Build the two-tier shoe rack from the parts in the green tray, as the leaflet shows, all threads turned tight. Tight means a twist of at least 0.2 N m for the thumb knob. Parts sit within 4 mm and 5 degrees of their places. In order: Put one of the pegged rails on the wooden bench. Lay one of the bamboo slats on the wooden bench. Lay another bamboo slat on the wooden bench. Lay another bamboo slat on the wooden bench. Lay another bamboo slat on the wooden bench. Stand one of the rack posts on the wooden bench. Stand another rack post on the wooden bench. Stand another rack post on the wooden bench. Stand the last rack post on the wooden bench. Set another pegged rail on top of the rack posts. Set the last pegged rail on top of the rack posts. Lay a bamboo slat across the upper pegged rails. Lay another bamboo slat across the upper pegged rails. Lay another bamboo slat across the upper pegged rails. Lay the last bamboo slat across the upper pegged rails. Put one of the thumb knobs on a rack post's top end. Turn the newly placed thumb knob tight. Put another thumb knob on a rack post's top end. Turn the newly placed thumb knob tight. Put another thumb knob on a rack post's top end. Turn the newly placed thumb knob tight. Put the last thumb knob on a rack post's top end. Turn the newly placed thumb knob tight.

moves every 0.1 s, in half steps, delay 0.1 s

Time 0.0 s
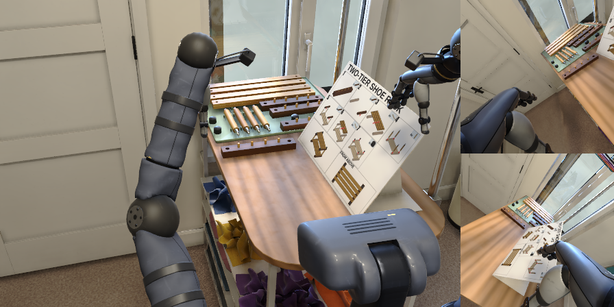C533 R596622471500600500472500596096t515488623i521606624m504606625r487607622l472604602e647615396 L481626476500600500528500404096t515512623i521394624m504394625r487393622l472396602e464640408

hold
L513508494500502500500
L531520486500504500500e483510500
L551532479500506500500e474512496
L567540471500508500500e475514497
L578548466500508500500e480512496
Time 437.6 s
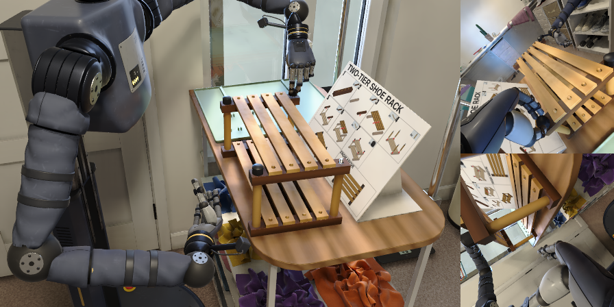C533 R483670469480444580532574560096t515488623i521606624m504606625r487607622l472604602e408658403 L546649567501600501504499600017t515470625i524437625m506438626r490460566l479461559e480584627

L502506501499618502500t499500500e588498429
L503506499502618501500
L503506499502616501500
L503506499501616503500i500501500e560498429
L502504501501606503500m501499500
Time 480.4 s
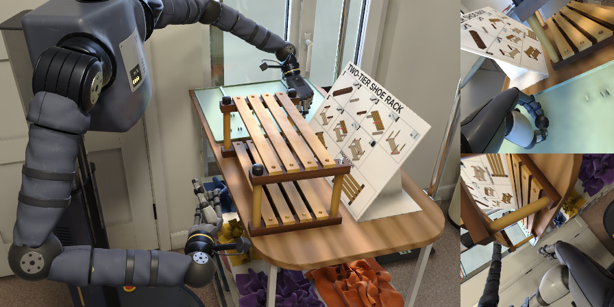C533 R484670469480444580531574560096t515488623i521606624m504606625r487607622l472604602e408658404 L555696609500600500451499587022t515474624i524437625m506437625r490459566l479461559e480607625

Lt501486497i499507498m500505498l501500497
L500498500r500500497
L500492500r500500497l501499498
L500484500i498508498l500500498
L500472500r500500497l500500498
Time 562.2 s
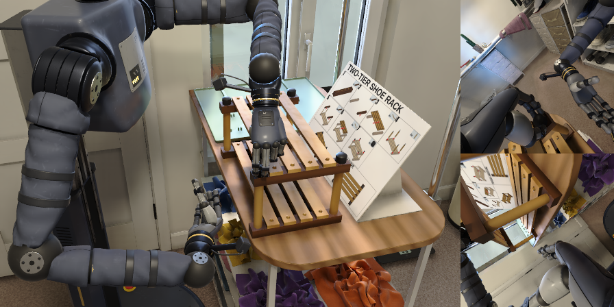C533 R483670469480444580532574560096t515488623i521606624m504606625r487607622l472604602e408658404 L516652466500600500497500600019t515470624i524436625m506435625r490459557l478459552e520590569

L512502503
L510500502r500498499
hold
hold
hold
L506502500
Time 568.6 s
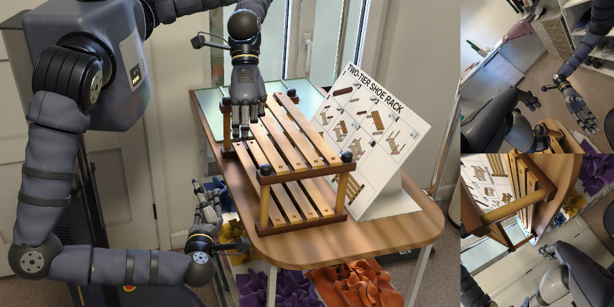C533 R484670469480444580531574560096t515488623i521606624m504606625r487607622l472604602e408658404 L503629472501600500497500600057t515489624i524417625m506417625r490460566l479461559e518574575

hold
L500500500
hold
hold
hold
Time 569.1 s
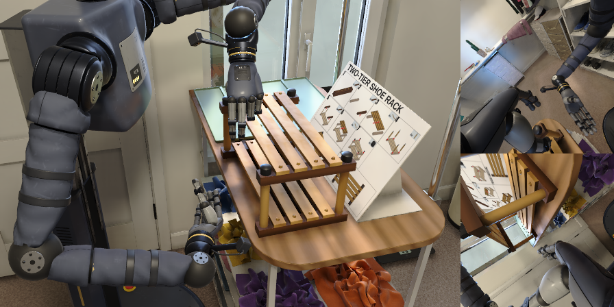C533 R484670469480444580531574560096t515488623i521606624m504606625r487607622l472604602e408658404 L502628473500600500497500600060t515491624i524416625m506416625r490460566l479461559e517573575

hold
hold
hold
hold
hold
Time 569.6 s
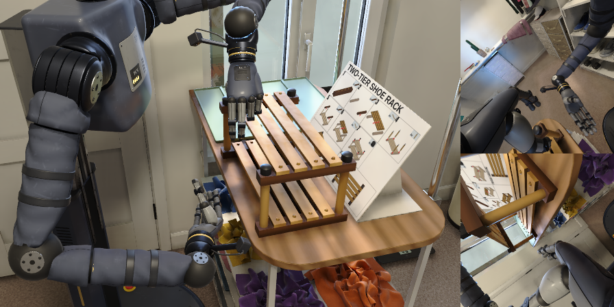C533 R484670469480444580531574560096t515488623i521606624m504606625r487607622l472604602e408658404 L502628472500600500497500600060t515491624i524416625m506416625r490460566l479461559e517573575

done
